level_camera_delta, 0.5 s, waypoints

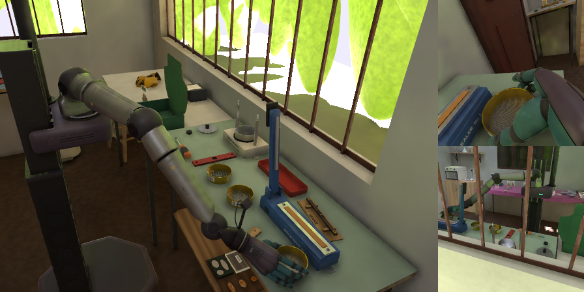R 226 759 688, 78 54 30, 43 -13 -89, 96, tips 18 -9 124, 22 112 122, 3 101 123, -13 97 122, -28 111 97. Base. Camera 803, 2 50 87, 100 -3 0

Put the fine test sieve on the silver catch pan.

R499461501500500500490t499509502i500500500m500495500r501495501l500500500 B500500500
